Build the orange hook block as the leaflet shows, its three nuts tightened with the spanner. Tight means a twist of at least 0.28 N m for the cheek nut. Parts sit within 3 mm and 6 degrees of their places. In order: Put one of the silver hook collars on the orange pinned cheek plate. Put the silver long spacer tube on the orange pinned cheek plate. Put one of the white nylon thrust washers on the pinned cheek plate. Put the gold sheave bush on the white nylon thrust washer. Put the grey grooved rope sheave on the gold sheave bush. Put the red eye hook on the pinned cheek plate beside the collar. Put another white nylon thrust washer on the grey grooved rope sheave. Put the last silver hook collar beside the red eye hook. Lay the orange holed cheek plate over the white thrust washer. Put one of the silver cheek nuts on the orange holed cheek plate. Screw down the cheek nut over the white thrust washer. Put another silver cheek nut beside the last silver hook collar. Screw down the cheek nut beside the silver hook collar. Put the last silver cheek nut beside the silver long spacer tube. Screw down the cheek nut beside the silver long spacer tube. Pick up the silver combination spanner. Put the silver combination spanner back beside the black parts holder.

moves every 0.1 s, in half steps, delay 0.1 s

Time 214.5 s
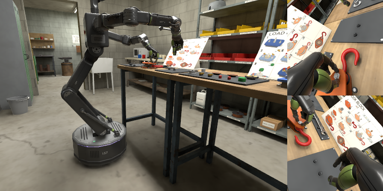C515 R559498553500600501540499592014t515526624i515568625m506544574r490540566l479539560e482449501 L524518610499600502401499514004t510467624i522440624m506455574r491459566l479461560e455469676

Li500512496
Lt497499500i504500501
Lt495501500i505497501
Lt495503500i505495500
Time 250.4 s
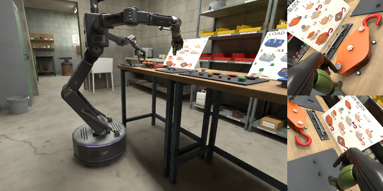C515 R559498553500600501540499592014t515526624i515568625m506544574r490540566l479539560e482449502 L496518648499600501400499494015t515476625i515435625m506456574r490460566l478461560e434469713

Li499493501
hold
Li500496500
hold
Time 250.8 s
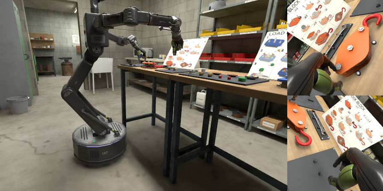C515 R559498553500600501540499592014t515526624i515568625m506544574r490540566l479539560e482449502 L496518648499600501400499494018t515476625i514430626m506456574r490460566l478461560e434469713

Li500498500
hold
hold
L507498495i501500501
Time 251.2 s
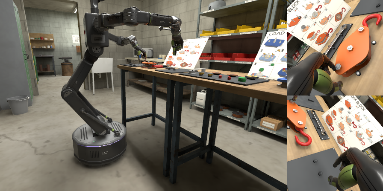C515 R559498553500600501540499592014t515526624i515568625m506544574r490540566l479539560e482449502 L497518648499600501400499494019t515476625i514428625m506456574r490460566l478461560e434469713

L517498489
L518498483i501501500
L511498478
L498498476
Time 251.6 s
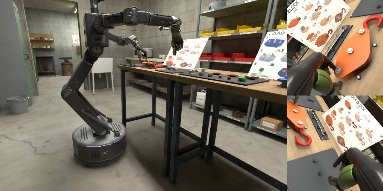C515 R559498553500600501540499592014t515526624i515568625m506544574r490540566l479539560e482449501 L500518646499600501400499494019t515476625i515428626m506456574r490460566l478461560e436469710

L491498479i501503500
L482498485i500503500
L476498489
L474498500i500503499
